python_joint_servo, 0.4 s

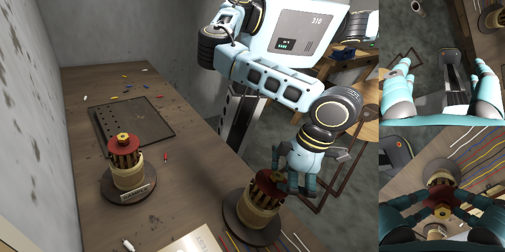R joints 78 30 -82 71 -101 89 -129, 571 -174 1017, 1 0 -100, 98 -18 1, 37, tips 19 -27 111, 19 27 111, -19 27 111, -19 -27 111. L joints 121 43 -93 104 -64 101 -27, 421 151 1259, 0 0 -100, 0 -100 0, 112, tips 19 66 131, 19 -66 131, -19 -66 131, -19 66 131. Torso joints 807. Base. Camera 819 -469 1390, -76 13 -63, 7 99 11
right.servo_j([1.370, 0.526, -1.428, 1.243, -1.755, 1.547, -2.255])
right.gripper.move(0.037)
right.move_thumb(0.019, -0.027, 0.111)
right.move_index(0.019, 0.027, 0.111)
right.move_middle(-0.019, 0.027, 0.111)
right.move_ring(-0.019, -0.027, 0.111)
left.servo_j([2.112, 0.754, -1.631, 1.817, -1.114, 1.767, -0.473])
left.gripper.move(0.112)
left.move_thumb(0.019, 0.066, 0.131)
left.move_index(0.019, -0.066, 0.131)
left.move_middle(-0.019, -0.066, 0.131)
left.move_ring(-0.019, 0.066, 0.131)
torso.move(0.807)
base.move(0.000, 0.000, 0.000)

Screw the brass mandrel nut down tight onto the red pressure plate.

right.servo_j([1.370, 0.522, -1.425, 1.234, -1.755, 1.550, -2.215])
right.gripper.move(0.020)
right.move_thumb(0.019, -0.020, 0.108)
right.move_index(0.019, 0.018, 0.107)
right.move_middle(-0.019, 0.018, 0.107)
right.move_ring(-0.019, -0.017, 0.107)
